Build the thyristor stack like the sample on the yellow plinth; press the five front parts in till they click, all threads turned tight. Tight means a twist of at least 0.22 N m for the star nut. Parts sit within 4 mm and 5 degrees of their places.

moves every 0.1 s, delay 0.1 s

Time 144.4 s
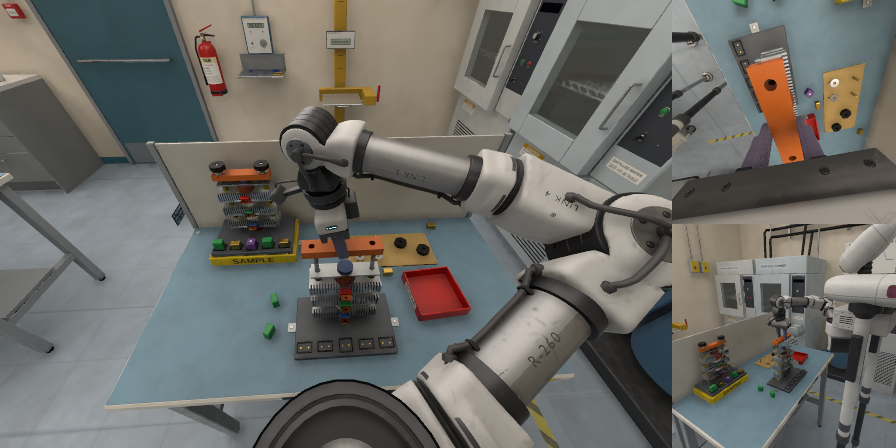C544 R502594334521598501494500600034e571549295

R505501498e503492489
R501504499e500491493
R499504500e500494497
R500504500e501499499
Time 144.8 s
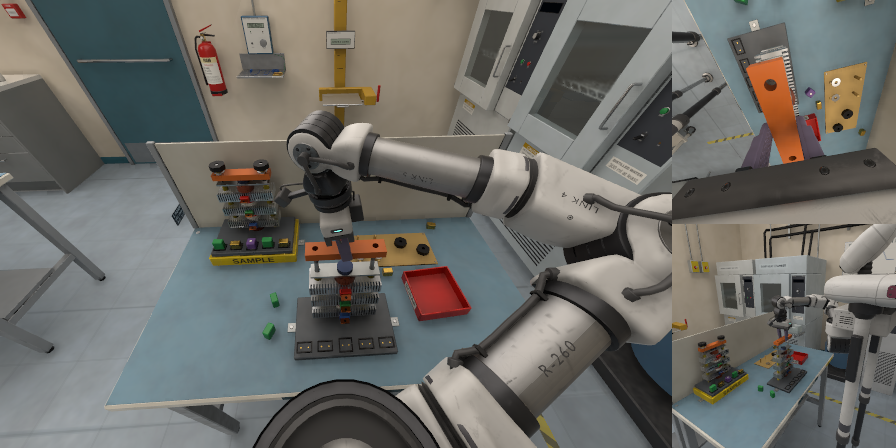C544 R504596333520598501494500600034e572546291

R500502499e501501500
hold
hold
R500497499499500500500
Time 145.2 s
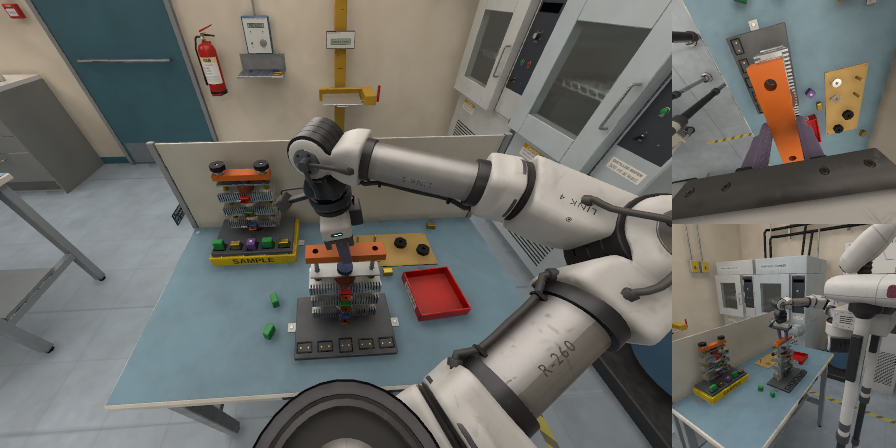C544 R504598333520598502494500600034e573546291

hold
hold
R500504499
R500511499
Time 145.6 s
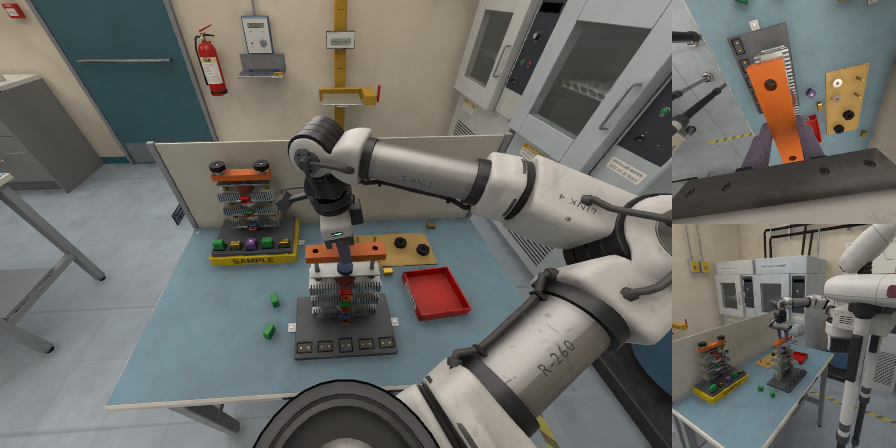C544 R504598333520598501494500600034e573547291

R500515499
R500515499
R500511499
R499507499
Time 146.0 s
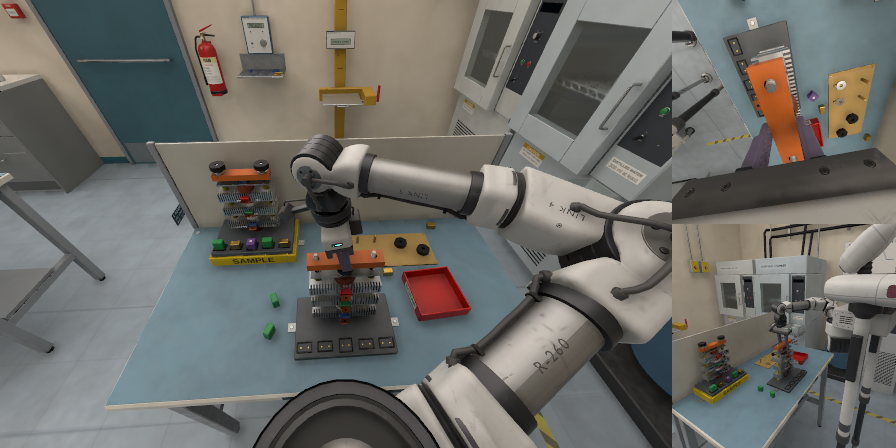C544 R504605333520598501494500600034e573549292

R499504499
R500502499
hold
hold
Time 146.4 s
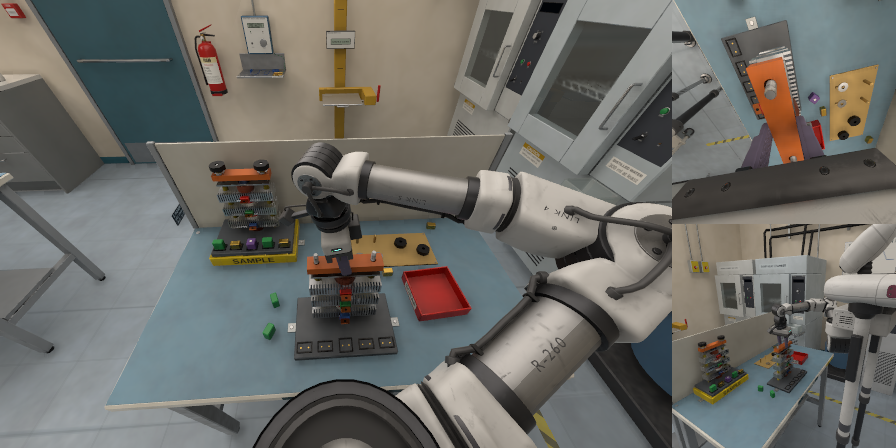C544 R504607333520598501494500600034e573550292

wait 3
R500499499500500500510
hold
hold
R500499500
hold
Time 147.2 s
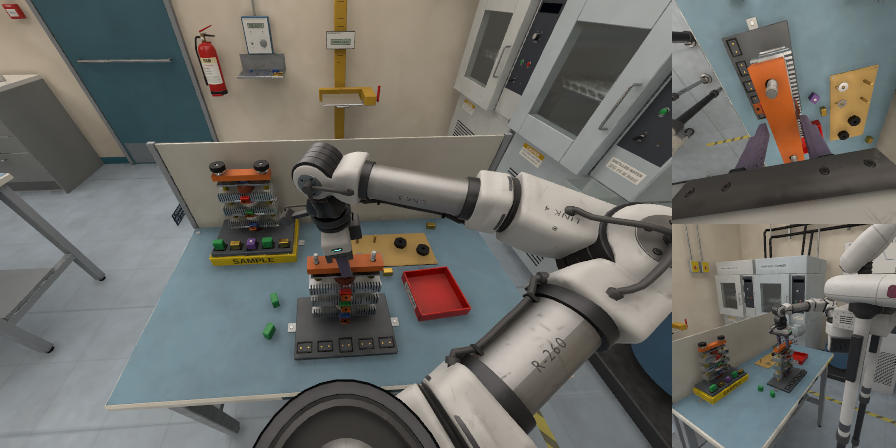C543 R504607333520598501494500600044e574550292

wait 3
R500489500500500500506
R500477501500499500500
R502466504499496500500
R505461509498491501500
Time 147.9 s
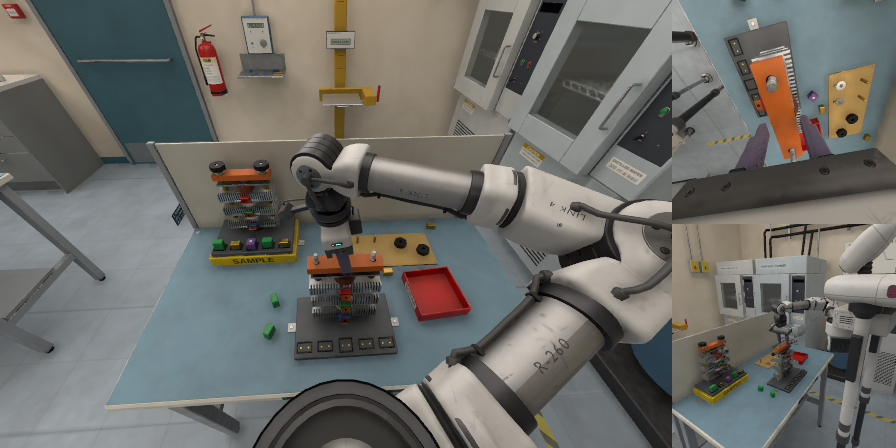C543 R504602333520598501494500600044e573548292

R510471517497484502500
R515489525496477502500e503503498
R519511533495471503500e505510499
R522527538495466504500e506515500
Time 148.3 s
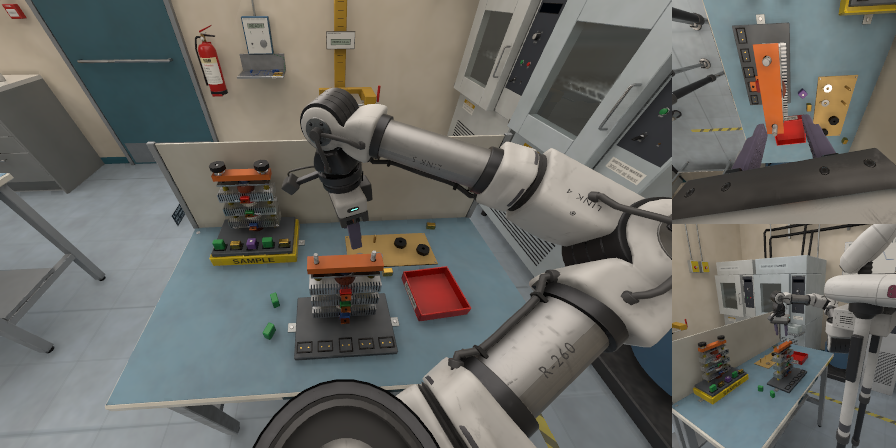C543 R508591340517599501472504596050e573547291

R523537539496464504500e506520502
R524541539497464503500e506526505
R523543539497464503500
R523543539497464504500
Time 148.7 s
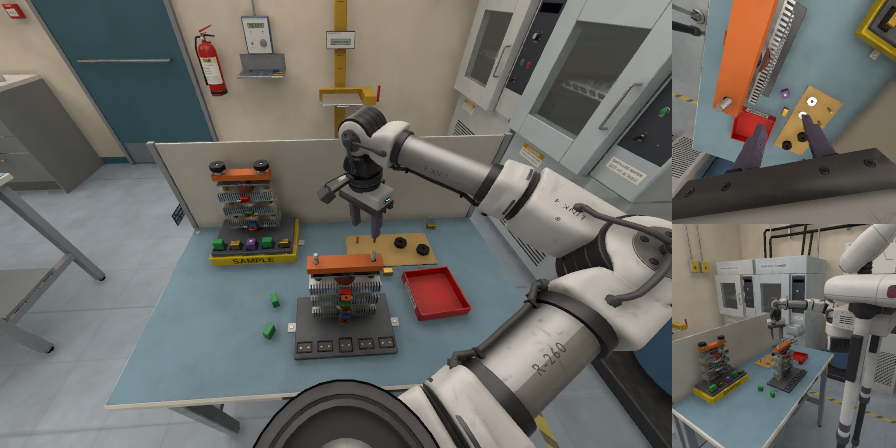C543 R518605356510599500428507569050e575556292

R523544539498464504500
R522545537499465503500
R519548533500469503500
R516551528500474503500
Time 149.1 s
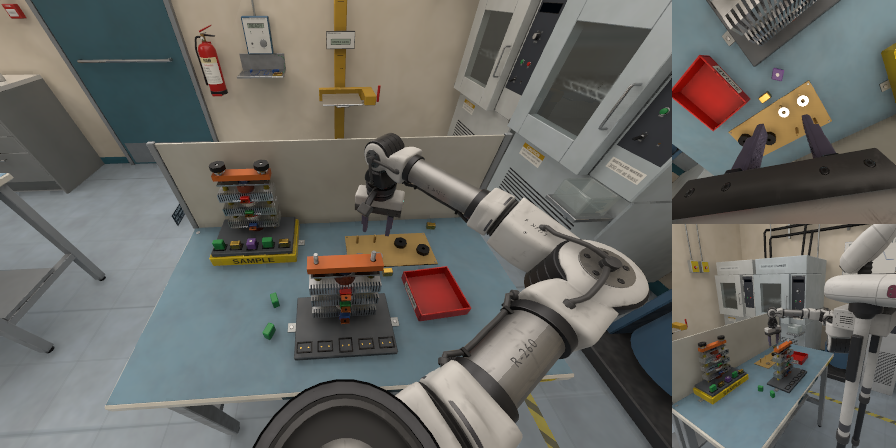C543 R527624372504600499403504524050e576570297

R511553520501481502500
R507550513501489501500
R503539506501495500500
R501525502
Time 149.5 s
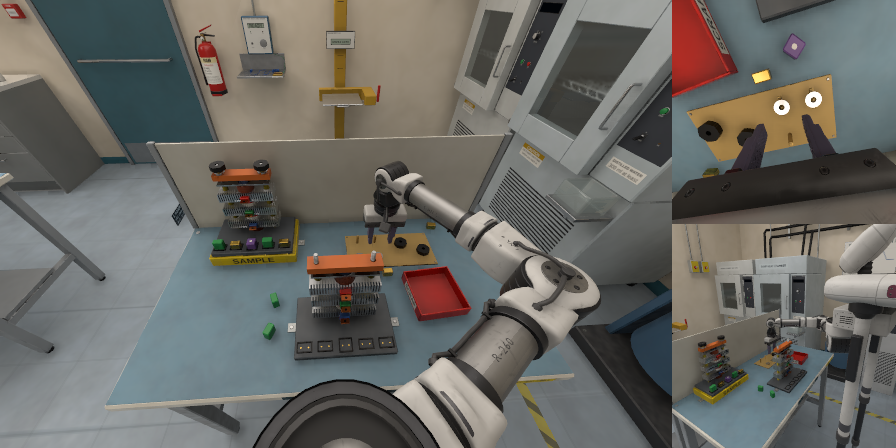C543 R532645380500600500400500495050e574582300

R500512500
R500504500500500500500
hold
hold
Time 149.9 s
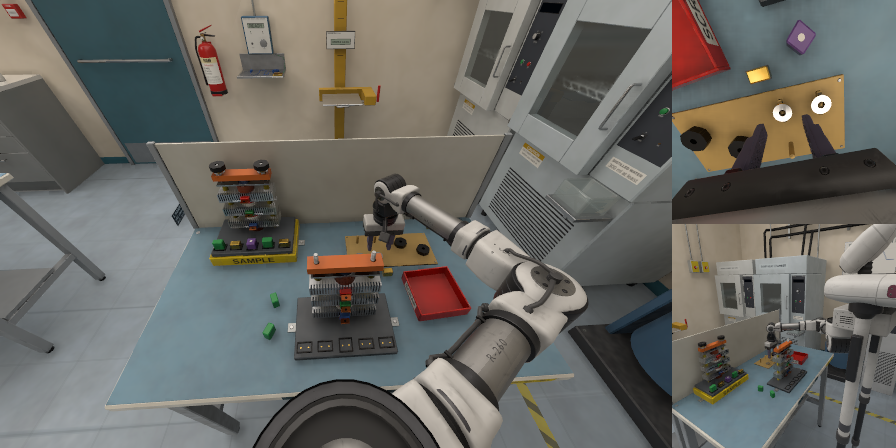C543 R533652381500600500400500494050e574586300

hold
R500508497
R501516494
R501519495
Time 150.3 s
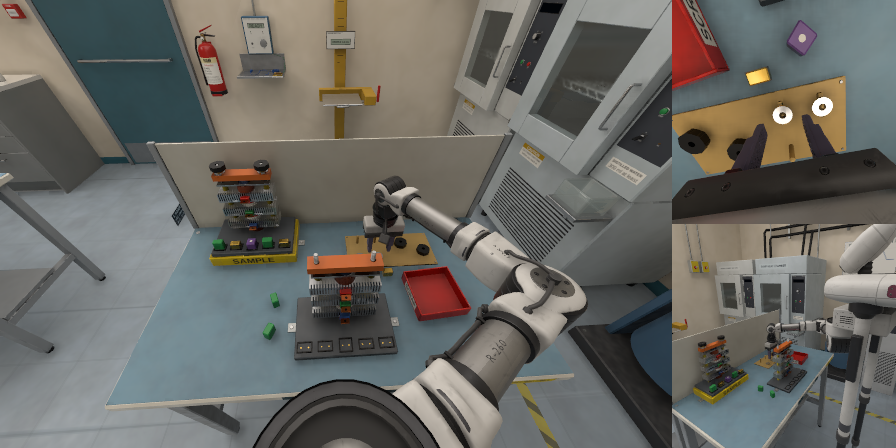C543 R533655380500600500400500494050e574586300

R501516498
R500510500
hold
hold
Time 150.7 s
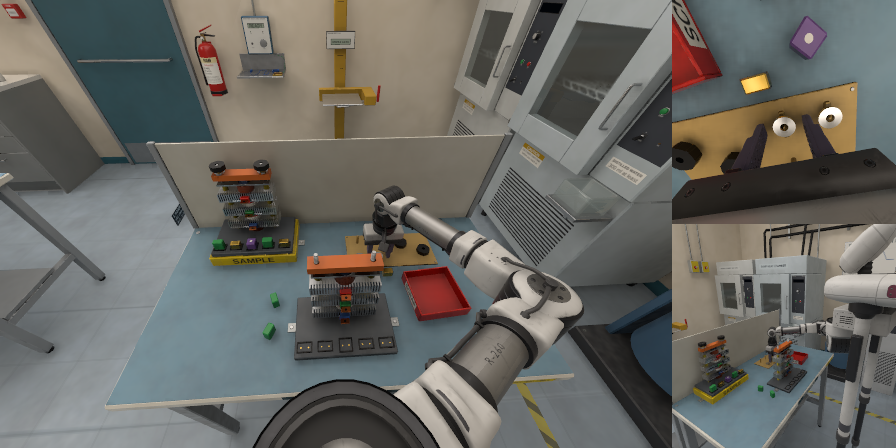C543 R533660379500600500400500494050e574589299

hold
R500500500500499500467
hold
R500500500500500500500
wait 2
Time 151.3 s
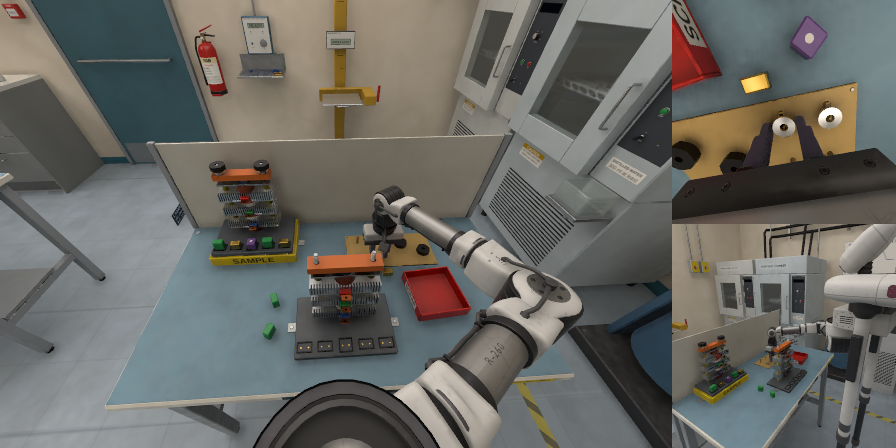C543 R533660379500600500400500493030e574589299

hold
R500493500
R500482499
R499466496500501500500
